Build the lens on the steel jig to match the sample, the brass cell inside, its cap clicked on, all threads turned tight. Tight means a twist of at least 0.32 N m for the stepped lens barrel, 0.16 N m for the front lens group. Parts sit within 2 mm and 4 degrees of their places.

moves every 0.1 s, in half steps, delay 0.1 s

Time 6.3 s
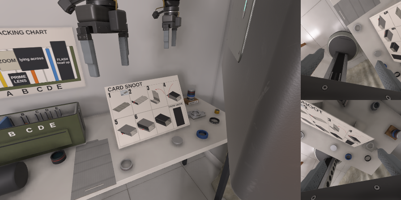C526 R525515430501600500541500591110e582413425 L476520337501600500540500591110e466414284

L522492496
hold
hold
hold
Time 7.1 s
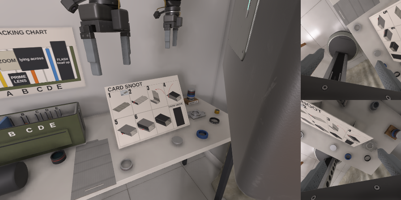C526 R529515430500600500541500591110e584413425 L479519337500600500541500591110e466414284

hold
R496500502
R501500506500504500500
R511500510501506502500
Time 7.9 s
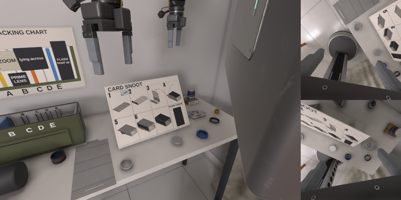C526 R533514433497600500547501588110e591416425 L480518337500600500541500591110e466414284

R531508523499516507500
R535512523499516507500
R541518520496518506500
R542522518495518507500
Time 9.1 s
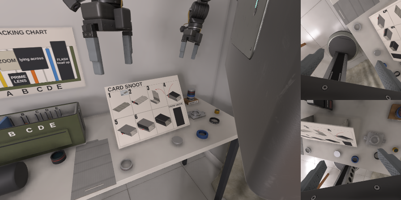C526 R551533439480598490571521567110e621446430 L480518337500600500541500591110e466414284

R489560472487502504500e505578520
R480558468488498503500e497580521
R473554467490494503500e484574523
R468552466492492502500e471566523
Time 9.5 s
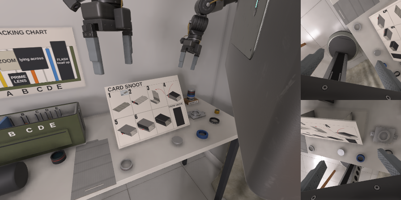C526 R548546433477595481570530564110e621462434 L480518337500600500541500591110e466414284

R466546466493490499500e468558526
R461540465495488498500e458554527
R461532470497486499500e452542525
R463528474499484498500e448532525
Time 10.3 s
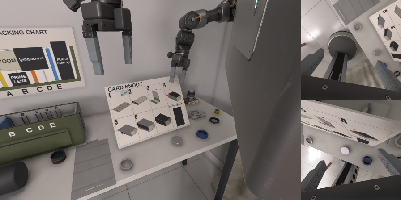C526 R534559423484596475558529576110e602477443 L480518337500600500541500591110e466413284

R478502504511484495500e448488516
R479498512514484493500e447478514 Le502500499
R484494517516486492500e450474511
R488492517514488493500e461474506
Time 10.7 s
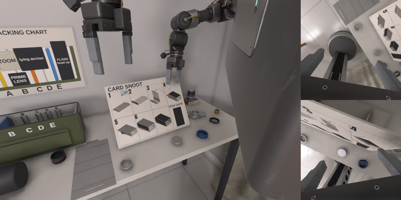C526 R530560424491598481551521584110e592473446 L480518337500600500541500591110e467413284

R490488520514488493500e463474507
R493488523515490495500e468474502
R495488522513492496500e474474501
R497486521513494496500e479472501
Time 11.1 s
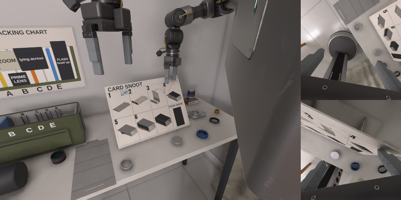C526 R528558429496599491545510589110e586468447 L480518337500600500541500591110e467413284

R497486521511496495500e483476502
R498488519509496496500e482480500
R499492516507496497500e487486500
R501492511505498497500e488486499
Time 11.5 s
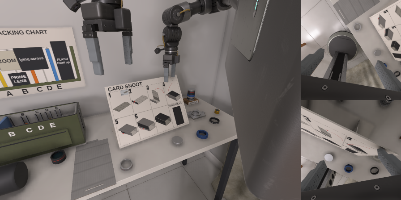C526 R527555433499600498542503591110e582464447 L480518337500600500541500591110e467413284

R502496508504500498500
hold
R500498500
hold
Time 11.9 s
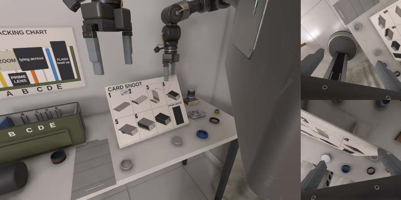C526 R528555434500600500541500591110e582463447 L480518337500600500541500591110e467413284

hold
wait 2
R501484502
R499466507500502500492
R494454534501506502500
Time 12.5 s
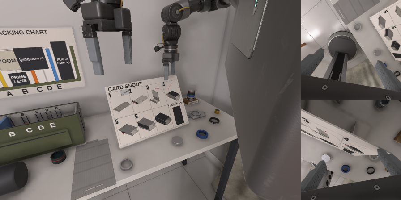C526 R527552435500600500542500591110e583462446 L480518337500600500541500591110e467413284

R489456565502510499481
R484478592500510500500
R481504607500508500488
R481522613500508500500e465494501
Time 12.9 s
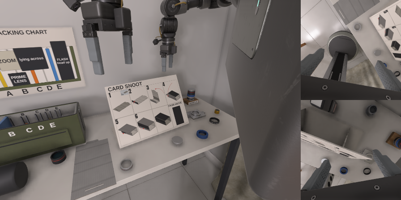C526 R525547451499600499547501588080e583461446 L480518337500600500541500591110e467413284

R480526616502508499490
R479526612503508501500e444506503
R481534607503508501493e437522504
R483556595502508499500e433542504
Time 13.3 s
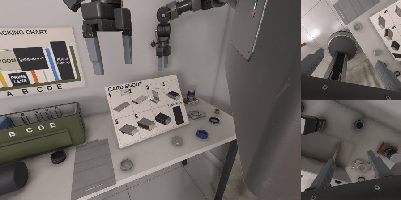C526 R521552474500600499552501585063e571462447 L480518337500600500541500591110e467413284

R486580576502508499500e435556503
R492602548502508499500e446572499
R496612524503508501500
R499618507503510501500
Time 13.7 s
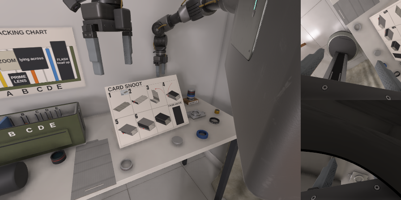C526 R519571485500600499557500582063e560475447 L479519337500600500541500591110e467413284

R500618500503510501500
R501618497503508501500
R499610498501506502500
R499586498500504500500
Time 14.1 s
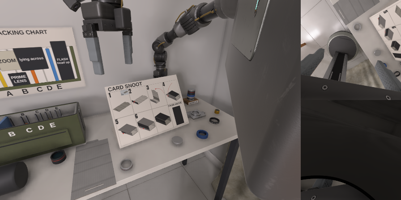C526 R519593485500600500562500578063e552490444 L480518337500600500541500591110e467413284

R499560498500504500500
R499528498
R501510497
hold
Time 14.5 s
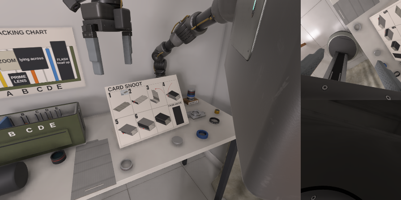C526 R519601485500600500563500577063e549496442 L480518337500600500541500591110e467413284

hold
hold
hold
hold
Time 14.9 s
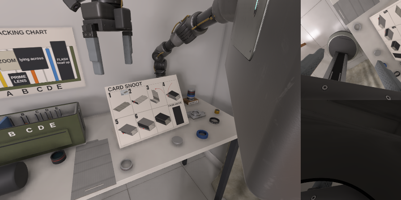C526 R519601485500600500563500577063e549496442 L480518337500600500541500591110e467413284

R499498498
hold
hold
hold
R500520500500500500497
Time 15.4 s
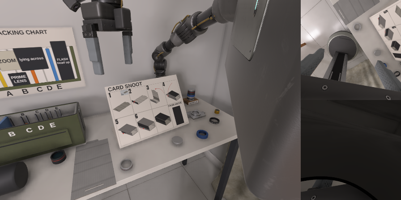C526 R519601485500600500563500577063e549496442 L480518337500600500541500591110e467413284

R502538499500500500489
R503550496
R500546500
R500532500
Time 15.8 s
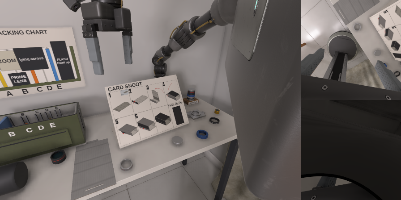C526 R519610485500600500563500577052e545505438 L480518337500600500541500591110e467413284

R500516500
R500506500
hold
hold
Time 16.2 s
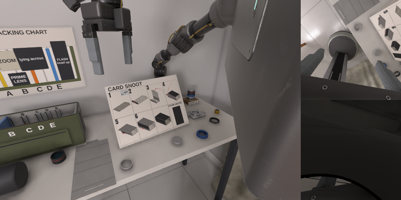C526 R519612485500600500563500577052e543507437 L480518337500600500541500591110e467413284

R500498500500500500460
R500498500500500500460
R499498498500500500460
R499500498
R500500500500500500463
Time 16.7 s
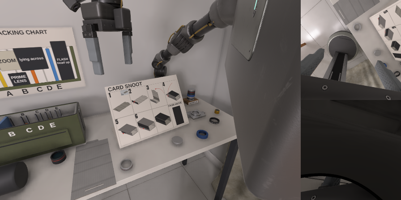C526 R519612485500600500563500577037e543507437 L480518337500600500541500591110e467413284

hold
hold
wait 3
R502484499500496500500
R511470499500490500500
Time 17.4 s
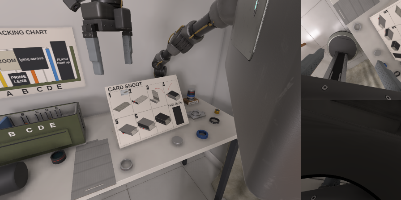C526 R519612485500600500563500577037e544506437 L480518337500600500541500591110e467413284

R539458499500482500500e563434538
R571458495500476500500
R596466492500474500500
R608480490498472501500
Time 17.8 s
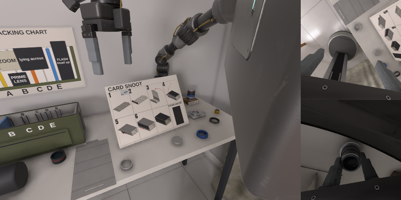C526 R528605485500600501552499585037e560494445 L479518337500600500541500591110e467413284

R615490485498472501500
R609492477500472500500
R599490461500470500500
R593488444500468500500
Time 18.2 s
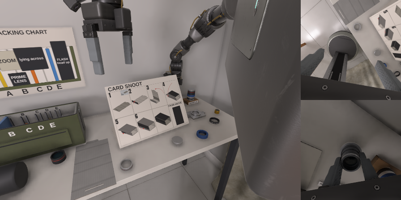C526 R551603481500600501534499594037e582487446 L480518337500600500541500591110e467413284

R581488423500470500500
R566490411500472500500
R552490401497472499500
R544492397497472499500
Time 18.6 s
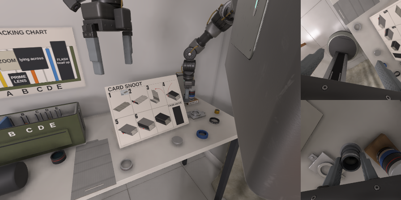C526 R566601465500600501514499599037e601482443 L480518337500600500541500591110e467413284

R537498398498472501500
R533504407500474500500
R522516436500480500500
R509524469500486500500
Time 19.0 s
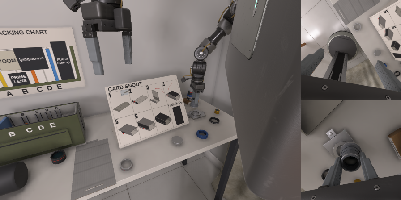C526 R573601445500600501495499600037e608480441 L480518337500600500541500591110e467413284

R503520492
hold
R500500500
hold
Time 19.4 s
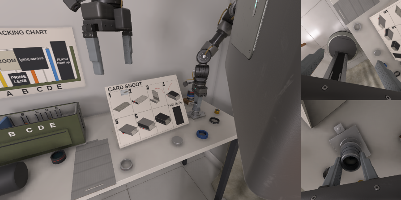C526 R574604444500600500490500600037e606481441 L480518337500600500541500591110e467413284

hold
hold
R500508500
R498518501
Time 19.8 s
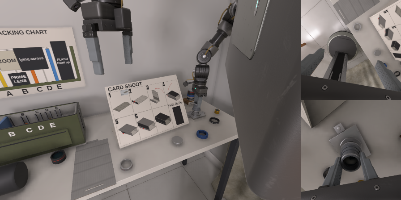C526 R574604443500600501490499600037e606481441 L480518337500600500541500591110e467413284

R498518501
R498512501
R497506499
R496502497
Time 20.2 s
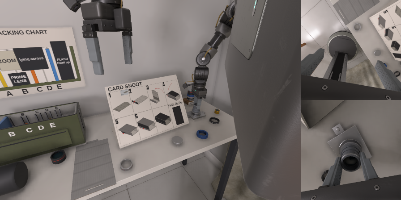C526 R574608444500600500490500600037e603483442 L480518337500600500541500591110e467413284

R501500497
R505500497
R504500500
R502500504
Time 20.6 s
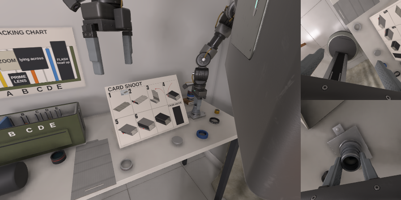C526 R574608443500600501490499600037e604483442 L480518337500600500541500591110e467413284

R501504502
R500506500
R500506500
R500502500
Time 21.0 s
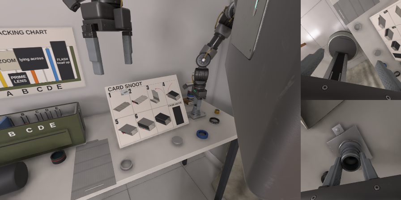C526 R574609444500600500490500600037e603484442 L480518337500600500541500591110e467413284

hold
hold
R502502499500536500500
R502502499500572500500
R502502499500594500500
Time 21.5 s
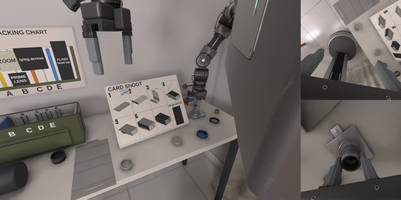C526 R574609444500600500514500599037e603484442 L480518337500600500541500591110e467413284

R500502500500594500500
R500502500500594500500
R500502500500594500500
R500502500500582500500
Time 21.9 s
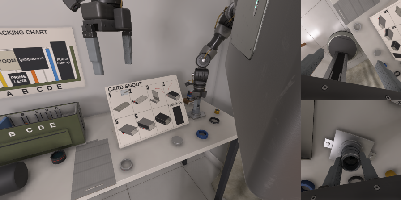C526 R574609444500600500571500571037e603484442 L480518337500600500541500591110e467413284

R502502499500566500500
R502502499500540500500
R501500502500520500500 L500500500
R501500502
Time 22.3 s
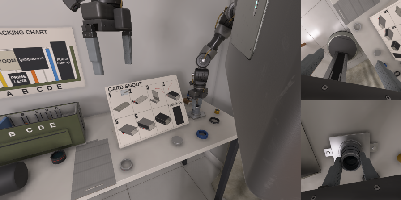C526 R574609443500600500588500548037e603484442 L480518337500600500541500591110e467413284

hold
hold
R501502502500506500521
hold
hold
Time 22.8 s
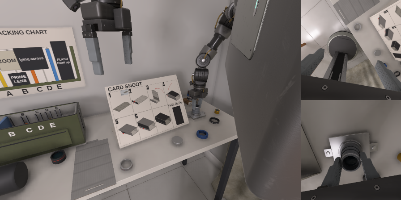C526 R574609444500600500588500547054e603484442 L480518337500600500541500591110e467413284

R500500500500504500500
hold
hold
R503488496
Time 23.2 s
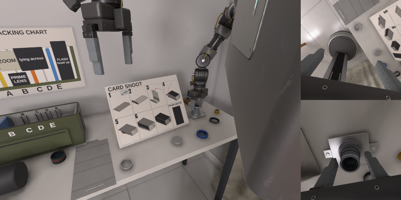C526 R574609444500600500589500545058e603484442 L480518337500600500541500591110e467413284

R509480491500498500507
R528488475500496500500
R550502456500494500514
R565514442500494500500
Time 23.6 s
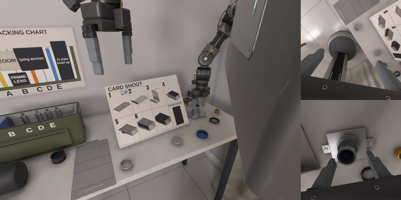C526 R579608439500600500588500547072e607482441 L480518337500600500541500591110e467413284

R571520439500492500506
R570522442498492501500
R562518448498494501500
R547514460
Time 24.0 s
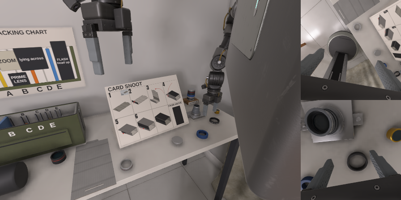C526 R593612427500600500586500552078e610482440 L480518337500600500541500591110e467413284

R529508473500498500500
R515504486
R505500496500498500503
hold
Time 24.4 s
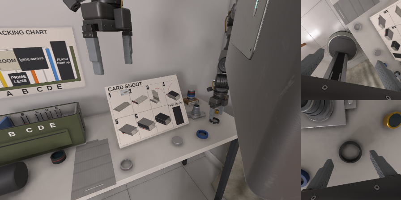C526 R597613424500600500585500553080e610483440 L480518337500600500541500591110e467413284

hold
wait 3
R497514499
R497530499500500500489
R497538499e481534502
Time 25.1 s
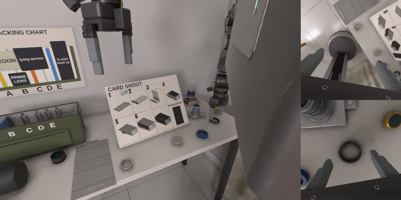C526 R596615424500600500585500553081e608486440 L480518337500600500541500591110e467413284

R500534500
R502526499
R498516501
hold
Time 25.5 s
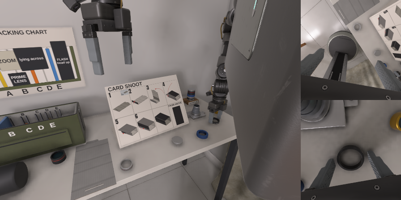C526 R596621424500600499585500553070e605491440 L480518337500600500541500591110e467413284

hold
hold
R500500500501500502460
R500500500501500502460
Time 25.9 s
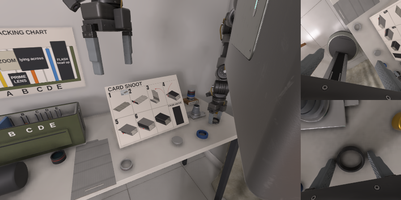C526 R596621424500600500585500553064e605491440 L480518337500600500541500591110e467413284

R502500499500500500460
R499498498500500500490
R497498499500500500490
R500500500500500500490
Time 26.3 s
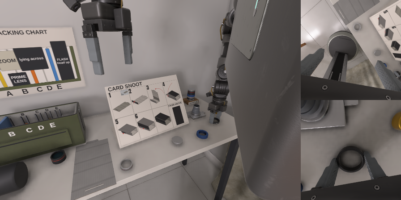C526 R596621424500600500585500553054e605491440 L480518337500600500541500591110e467413284

R500500500
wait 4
R500486500502496499500
R500468500500492500500
R495440504500484500500
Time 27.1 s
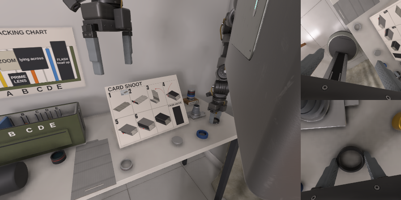C526 R596620424500600500584500554054e607488440 L480518337500600500541500591110e467413284

R488420508500476500500
R471412523500468500500
R454422538500466500500
R438442555500466500500
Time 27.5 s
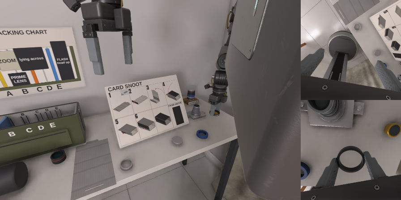C526 R593604427500600500573500568054e615475438 L480518337500600500541500591110e467413284

R427462564499466498500
R424482568499470498500
R429494561500472500500
R451510541500478500500
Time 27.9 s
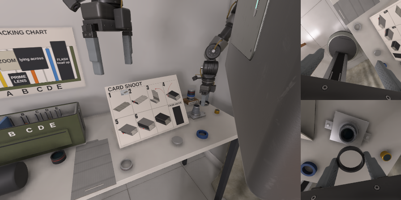C526 R578597440500600500556500583054e612476439 L480518337500600500541500591110e467413284

R477520518500484500500
R493518503
hold
hold
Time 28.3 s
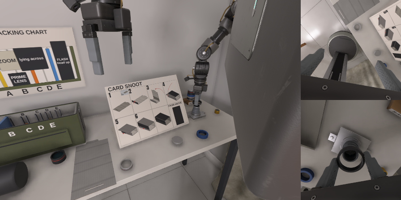C526 R574600444500600499548500588054e609479441 L480518337500600500541500591110e467413284

hold
R500510500
R499524498
R499534498
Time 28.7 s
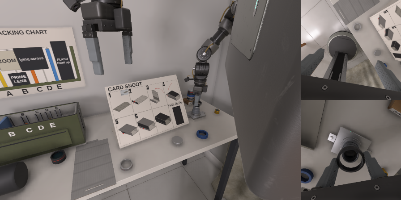C526 R574603444500600500548500588054e608481441 L480518337500600500541500591110e467413284

R501536497
R500538500
R499536498
R500528500
